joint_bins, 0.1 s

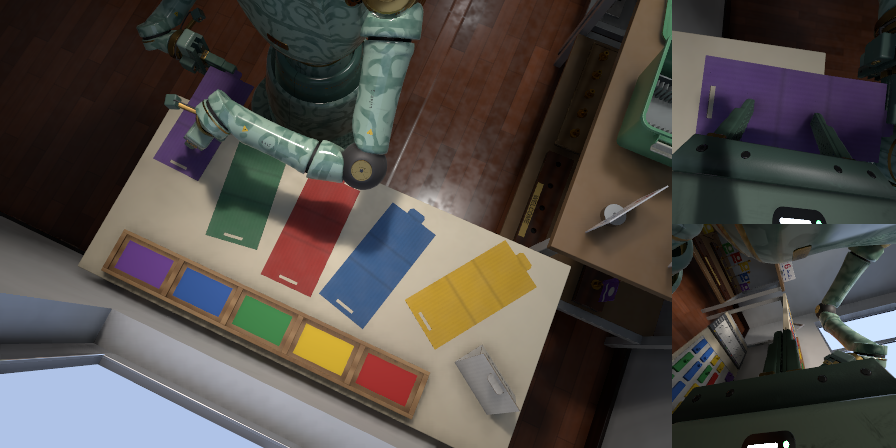R joints -12 10 0 112 136 -114 36, 258 -74 6, -11 99 0, 3 1 100, 0. L joints 67 25 -78 111 85 -81 15, 421 -35 17, 2 -49 -87, -100 -4 0, 80. Torso joints 226. Base. Camera 645 481 1062, -19 -12 -97, -55 83 0

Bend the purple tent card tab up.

128 134 124 128 128 137 151 0 128 128 128 128 128 128 128 185 128 128 128 128
